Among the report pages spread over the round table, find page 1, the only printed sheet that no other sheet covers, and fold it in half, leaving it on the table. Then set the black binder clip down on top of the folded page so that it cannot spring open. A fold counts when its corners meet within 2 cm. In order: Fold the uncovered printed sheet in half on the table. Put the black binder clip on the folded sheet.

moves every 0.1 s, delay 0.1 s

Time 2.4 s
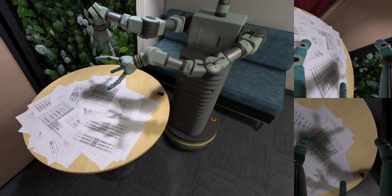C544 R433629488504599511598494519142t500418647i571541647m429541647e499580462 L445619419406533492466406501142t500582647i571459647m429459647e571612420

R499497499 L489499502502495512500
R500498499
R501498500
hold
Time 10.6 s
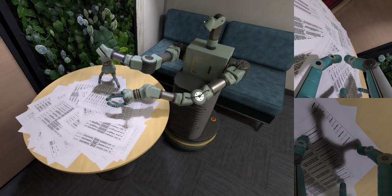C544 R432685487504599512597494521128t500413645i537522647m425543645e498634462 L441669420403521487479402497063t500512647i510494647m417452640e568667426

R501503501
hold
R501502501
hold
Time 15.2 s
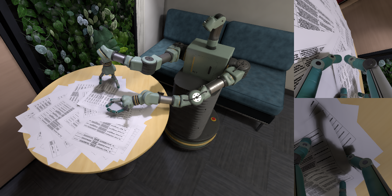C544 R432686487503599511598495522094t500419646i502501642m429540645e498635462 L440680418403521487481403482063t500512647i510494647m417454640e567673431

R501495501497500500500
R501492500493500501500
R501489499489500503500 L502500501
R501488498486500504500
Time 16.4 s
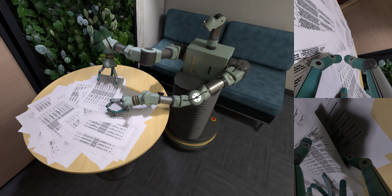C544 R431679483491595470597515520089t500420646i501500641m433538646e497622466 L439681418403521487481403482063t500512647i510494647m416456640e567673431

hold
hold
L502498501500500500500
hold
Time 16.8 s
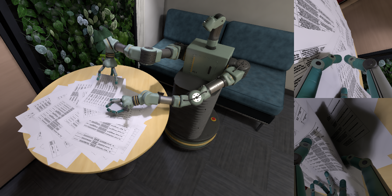C544 R431678483490594468597517520089t500420646i501500641m433538646e497622466 L439681418403521487481403482063t500512647i510494647m416455640e567673431

hold
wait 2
R501497500 L502499501
R501495499499501501500 L503500501498500500500
hold
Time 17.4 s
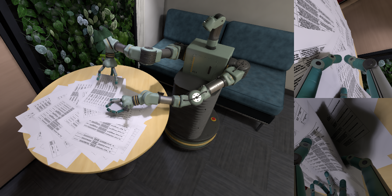C544 R431678483490594468597517520089t500420646i501500641m433538646e497622466 L439680418403521487481403482063t500512647i510494647m417455640e567673431

hold
R502498500500500500500
hold
hold
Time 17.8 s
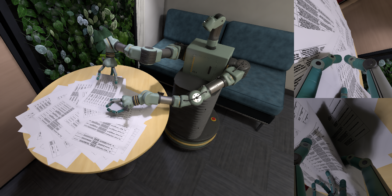C544 R431677483490594467597517519089t500420646i501500641m433538646e497622466 L440680418403521487481403482063t500512647i510494647m417456640e567673430

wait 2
R500491497 L502501500
R498483493 L502502500
R497477490
R497476489
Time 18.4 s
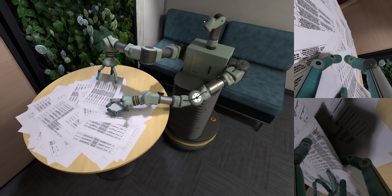C544 R430676482490594467597517519089t500420646i501500641m433538646e498621466 L440681418403521487481403482063t500512647i510494647m417456640e567673430

R497477488
R497478486
R497479485
R496480484
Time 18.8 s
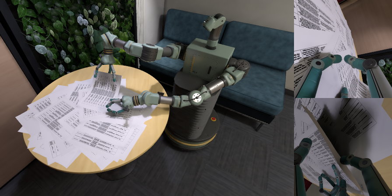C544 R429667477490594468597517519089t500420646i501500641m433538646e499617467 L440681418403521488481403482062t500512647i510494647m416457641e567673430

R496482483501499500500
R495484482503500499500
R495485481505500499500
R495486480505500498500
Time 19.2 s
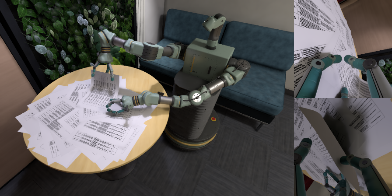C544 R427662471491595470597516520089t500420646i501500641m433538646e499616468 L440681418403521488481403482062t500512647i510494647m416457641e567673430

R495488479505500498500
R495490478505500498500
R494492477506500499500
R494493478505500499500
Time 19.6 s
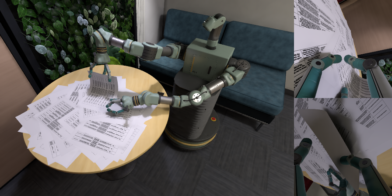C544 R425658464493597476597512521089t500420646i501500641m433538646e497617469 L440681418403521488481403482062t500512647i510494647m416457641e567673430

R496495484
hold
R501498498500500500500
hold
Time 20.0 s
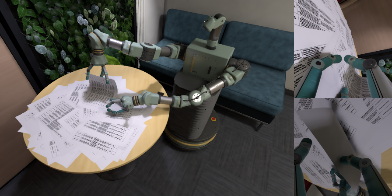C544 R423657459494598480597510521089t500420646i501500641m433538646e495618470 L440681418403521488481403482062t500512647i510494647m416457641e567673430

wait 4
Rt500498500i506504505m497502500
Rt500488496i510506502m488507495
Rt500479489i509505501m482510491
Rt500476486i508504500m483510490
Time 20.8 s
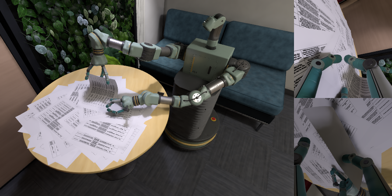C544 R423657459494598479597510521109t500409642i508505643m424544643e495618470 L440681418403521488481403482062t500512647i510494647m416457641e567673430

Rt500480486i511506502m483510488
Rt500487490i512507502m487508489
Rt500491491i512507502m490506491
Rt500495496i512507502
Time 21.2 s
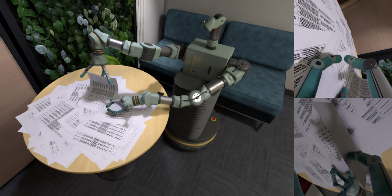C544 R423657459494598480597510521142t500388628i520511645m406554630e495618470 L440681418403521488481403482062t500512647i510494647m416457641e567673430

Rt500499499i511506501
Rt500503502
Rt500501500
Rt500501500
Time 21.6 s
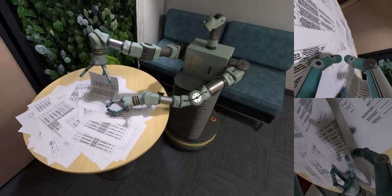C544 R423657459494598480597510521142t500388627i530517646m404555628e495618470 L440681418403521488481403482062t500512647i510494647m416457641e567673430

Rt500502501
hold
R499496493
R495492478501500500500
R491491464501500502500
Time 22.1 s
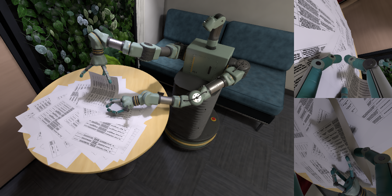C544 R422656457494598480597510521142t500390628i531518646m404555628e494618471 L440681418403521488481403482062t500512647i510494647m416457641e567673430

R490493456502500506500
R490498453500501509500
R490503451497501513500
R491511455495501513500 L502498500498499500500
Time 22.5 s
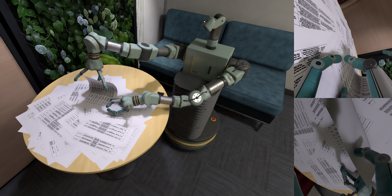C544 R418655441486597481596518521142t500390628i531517646m404555628e490621474 L440681418403521488481403482062t500512647i510494647m416457641e567673430

R493518462494500510500 L501494500
R495521472495500507500 L503489500497499500500
R496520481 L505486499497500498500
R498518487 L511484498497501496500e506485483
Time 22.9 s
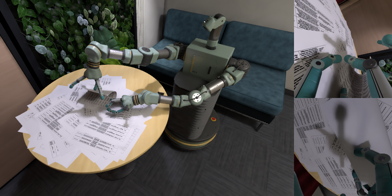C544 R415661431477595477594527520142t500390628i531517646m404555628e492625470 L440679418403521487481403484063t500512647i510494647m417453640e567673430

R499517491499500502500 L518483497496502493500e510480474
R500517493 L522482498496502491500
R501517494499500501500 L524478498497502490500
R501515496 L520474499498502492500
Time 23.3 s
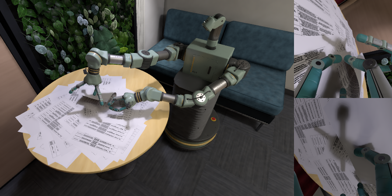C544 R414669427476594476594529520142t500390628i531517646m404555628e491630469 L446673416405530487472405488063t500512647i510494647m417452640e571666421

R501515497 L515471500
R501515497 L509475501499501497500
R501515498 L505483501
R502514500500500500500
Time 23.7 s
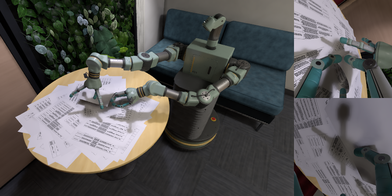C544 R413674425476594475594529519142t500390628i531517646m404555628e491633468 L449666416407534488467406490063t500512647i510494647m417452640e573659417

R502513501
R503510500 L502498500
R502505500
R502501501500500500500
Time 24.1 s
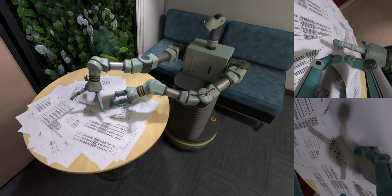C544 R413678425476594475594529519142t500390628i531517646m404555628e492636467 L449665416407534488467406490063t500512647i510494647m417452640e573658417

hold
hold
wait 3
R503498502
L501499501
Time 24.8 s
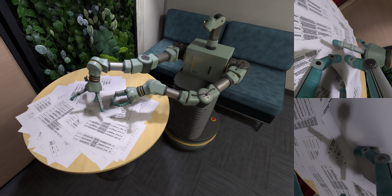C544 R413679425476594475594529519142t500390628i531517646m404555628e492636467 L449665416407534488467406490063t500512647i510494647m417452640e573658417

hold
hold
R503499501
hold
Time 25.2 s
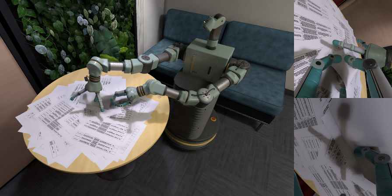C544 R413678425476594475594529519142t500390628i531517646m404555628e492636467 L449665416407534488467406490063t500512647i510494647m417452640e573658417

hold
hold
R501498497500500502500 L498494494
R500498493500500503500 L494491488500500501500
R500499490499500504500 L489490482500499503500
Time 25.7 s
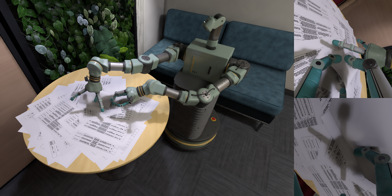C544 R413679425475594475594530519142t500390628i531517646m404555628e492636466 L448665415407534488467406490063t500512647i510494647m417452640e572657418

R500500490498500504500 L486493482501499504500
R500503492497500504500 L484497483500498506500
R501506494 L484500487500497506500
R501508497 L487507492500496506500
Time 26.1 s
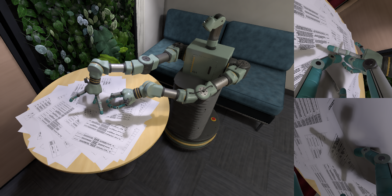C544 R412679421471592473592534519142t500390628i531517646m404555628e493638465 L443663409405530487471405489063t500512647i510494647m417452640e567655424

R501509498 L490512496501496506500e488500521
R502508500 L495515500500496507500e494506511
R502507501 L500514502500497507500
L503509503
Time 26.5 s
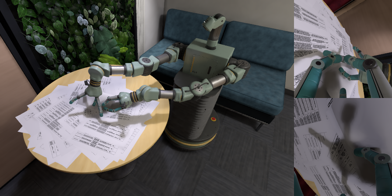C544 R412682420471592473592535518142t500390628i531517646m404555628e493639465 L439666407404524483478403488063t500512647i510494647m417452640e565656429

L504505503500499502500
hold
hold
hold
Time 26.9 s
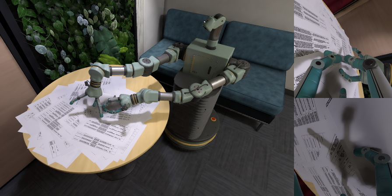C544 R412684420471592473592535518142t500390628i531517646m404555628e493640465 L438669407404521482481403487063t500512647i510494647m417452640e565659428

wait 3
L504498502
L505498502
hold
hold
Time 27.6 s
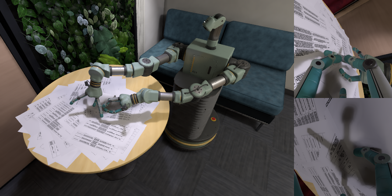C544 R412684420471592473592535518142t500390628i531517646m404555628e493640465 L439669407404521482481403487063t500512647i510494647m417452640e566659428

hold
hold
R502496500
R502493498499501501500
R502493496498501502500
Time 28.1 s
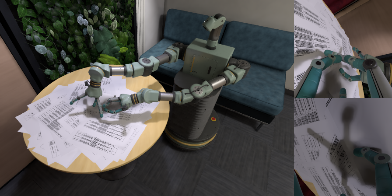C544 R412683420471592473592535518142t500390628i531517646m404555628e493640465 L439669407404521482481403487063t500512647i510494647m417452640e566660428

R502493495
R502496493498500502500
R501498493498500502500 L503499502
R501502496498500502500 L503503503
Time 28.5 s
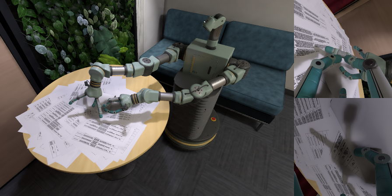C544 R412682417469590471591537517142t500390628i531517646m404555628e494639465 L439669407404521482481403487063t500512647i510494647m417452640e566660427

R502504498 L502507504
R503505500 L502511504
R502503501 L503514504
R502502501 L503515503
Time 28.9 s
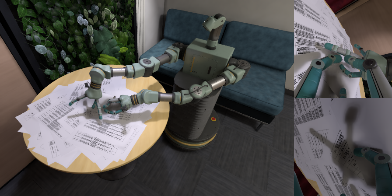C544 R412683416468590470591538516142t500390628i531516646m404555628e495641464 L439673408404521482481403487063t500512647i510494647m417452640e566662429

L504515504
R502501501 L503513503
Ri501502501 L503511503
L503509502
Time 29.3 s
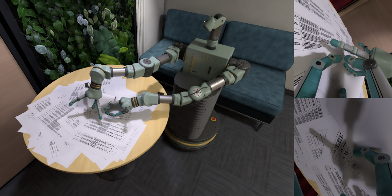C544 R412684416468590470591538516142t500390628i530516645m404555628e494641464 L439678409404521482481403487063t500512647i510494647m417452640e566665430

L503506502
hold
hold
hold
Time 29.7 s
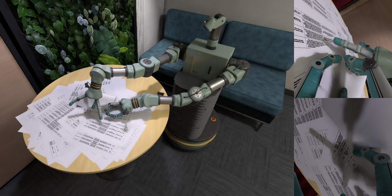C544 R412684416467590470591538517142t500390628i530516646m404555628e494641464 L439679409404521482482403487062t500512647i510494647m417456641e566666430

L502501501
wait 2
R502490502
R504479505501500500500
R507466514503500498500
R512458524506500495500
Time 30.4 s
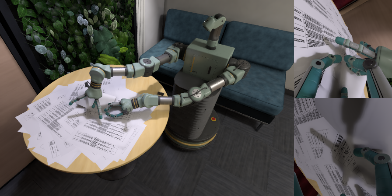C544 R412680417468590471591538517142t500390628i531517646m404555628e495638464 L439680409404521482481403486062t500512647i510494647m417457641e566666429

R516459534509500492500
R519465542512501489500
R522474547514501487500
R523480550514501486500
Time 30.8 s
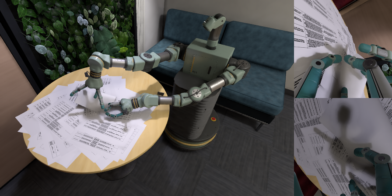C544 R417668428476595481594528520142t500390628i531518646m404555628e494629467 L439679409404521482482403486062t500512647i510494647m417456641e566666430

R523487550514500486500
R521491549513500487500
R518495543512500488500
R515498537511501489500
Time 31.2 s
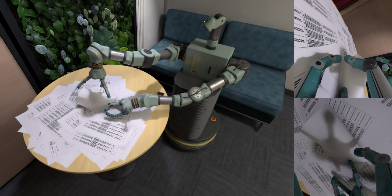C544 R424664445491599495597510523142t500390628i531518647m404555628e494626468 L439679409404521482482403486062t500512647i510494647m417456641e566666430

R512500529510501491500
R509501522509500492500
R506501513
hold
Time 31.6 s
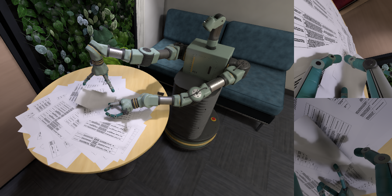C544 R428664454501600505598498522142t500390628i531518647m404555628e493625469 L439679409404521482482403486062t500512647i510494647m417456641e566666429

hold
hold
hold
hold
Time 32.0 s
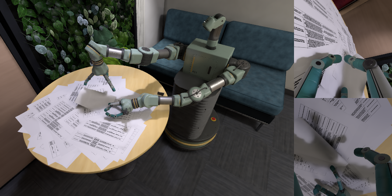C544 R428664456503600508597495523142t500390628i531518646m404555628e492625470 L439680409404521482482403486062t500512647i510494647m417456641e566666429

hold
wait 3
Rt500515512i492496502m510494509
Rt500525517i490494501m515491513
Ri489494500m517491513
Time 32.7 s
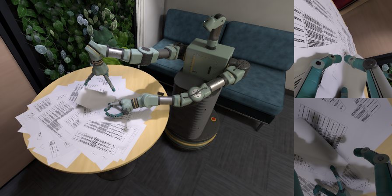C544 R428664455503600508597495523142t500397634i528516648m408553632e492625470 L439680409404521482482403486062t500512647i510494647m417456641e566666429

Rt500514507i487492497m517490511
Rt500508503i487492496m514492507
Rt500507502i487493496m511494505
Ri488493496m507496502
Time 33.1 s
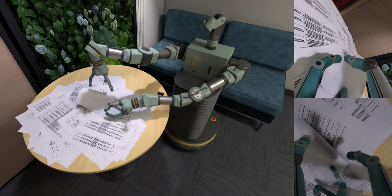C544 R428665455503600508597495523102t500419646i512507645m429541645e492625470 L439680409404521482482403486062t500512647i510494647m417456641e566666429

Ri488493496
Rt500501500i491495496
Rt500499500
Rt500498500
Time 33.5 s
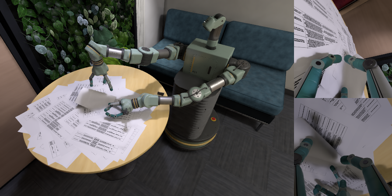C544 R428664455503600508597495523089t500421647i501500640m433539646e492625470 L439680409404521482482403486062t500512647i510494647m417456641e566666429

Rt500497500
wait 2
R503509503500501500500
R504519506
R504528509501501500500
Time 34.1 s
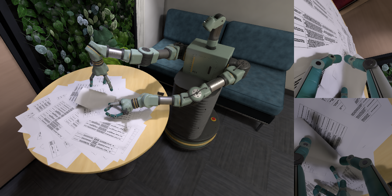C544 R428667456503600508597495522090t500418647i500500640m433539646e493627468 L439679409404521482482403486062t500512647i510494647m417456641e566666430

R505531510
R505530511
R505527511
R504520509
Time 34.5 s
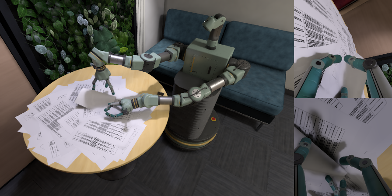C544 R429677459503600509598495521090t500418647i500500640m433539646e495632464 L439680409404521482482403486062t500512647i510494647m417456641e566666429

R503513507
R502506504
hold
hold
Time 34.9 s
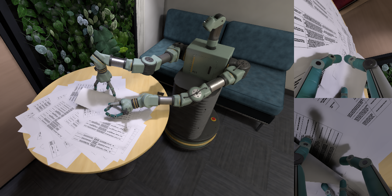C544 R430681461503600508598495521090t500418647i500500640m433539646e497636462 L439680409404521482482403486062t500512647i510494647m417456641e566666429

hold
hold
hold
hold
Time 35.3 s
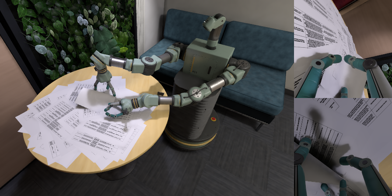C544 R430682461503600509598495521090t500418647i500500640m433539646e497636462 L439680409404521482482403486062t500512647i510494647m417456641e566666430

hold
hold
R502488501500499501500
R502477502499498501500
R501468500499497501500
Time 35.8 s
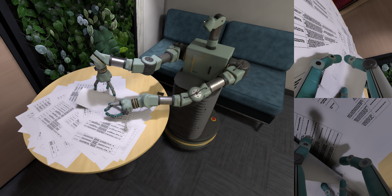C544 R430680461503600509597495522090t500418647i500500640m433539646e497636462 L439680409404521482482403486062t500512647i510494647m417457641e566666429

R499467498500495501500
R497474495500493500500
R496483493500491500500
R496496494500491500500
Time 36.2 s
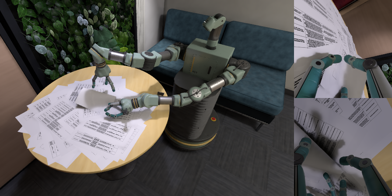C544 R429670460501600508595496529090t500418647i500500640m433539646e496628465 L439679409404521482482403486062t500512647i510494647m417456641e566666430

R498507496500493500500
R499515498
R501519499
R501521500
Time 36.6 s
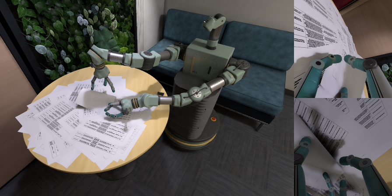C544 R428674459501600509594496535090t500418647i500500640m433539646e495630465 L439680409404521482482403486062t500512647i510494647m417456641e566666430

R502521502500499500500
R502520503
R502517502
R502511502500499501500
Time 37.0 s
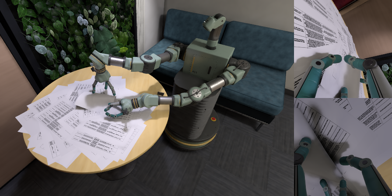C544 R428681459501600509593496536090t500418647i500500640m433539646e496635463 L439679409404521482482403486062t500512647i510494647m417456641e566666429

hold
hold
R501499501500500500500
hold
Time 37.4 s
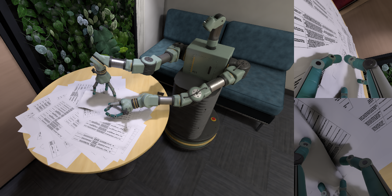C544 R428683459500600508593496537091t500418647i500500640m433539646e497636462 L439679409404521482482403486062t500512647i510494647m417456641e566666430

hold
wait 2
R501502501
R500505502500501499500
R500508503
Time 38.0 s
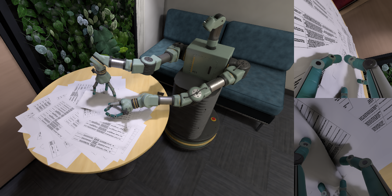C544 R428683460501600508593496537091t500418647i500500640m433539646e497636462 L439679409404521482482403486062t500512647i510494647m417456641e566666430

R500509503
R501509502500501500500
R501508501
R501507501
